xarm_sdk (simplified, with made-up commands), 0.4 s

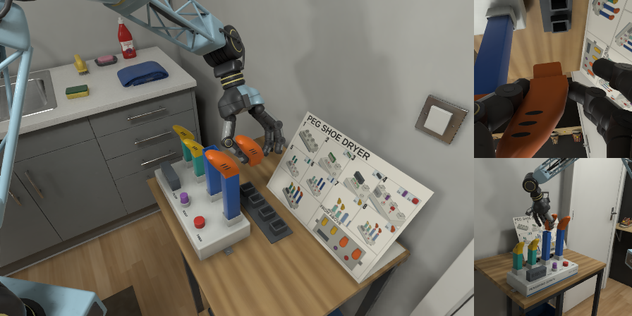R 572 -382 268, -38 -35 -85, 53 -84 11, 37, tips 0 -35 176, 30 53 179, 0 25 179, -30 52 179. Base. Camera -33 -448 753, 75 15 -64, 17 -99 -3
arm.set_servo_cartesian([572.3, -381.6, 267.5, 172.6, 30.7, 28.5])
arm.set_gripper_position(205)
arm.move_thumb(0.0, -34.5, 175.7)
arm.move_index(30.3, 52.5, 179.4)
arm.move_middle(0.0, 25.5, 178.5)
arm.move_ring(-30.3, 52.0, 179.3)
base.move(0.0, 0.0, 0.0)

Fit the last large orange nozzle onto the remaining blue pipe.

arm.set_servo_cartesian([582.0, -296.2, 315.7, 174.0, 29.5, 29.3])
arm.set_gripper_position(108)
arm.move_thumb(0.0, 8.7, 155.7)
arm.move_index(30.3, 101.2, 173.6)
arm.move_middle(0.0, -34.6, 137.6)
arm.move_ring(-30.3, 101.5, 173.1)
base.move(0.1, 0.0, 0.0)
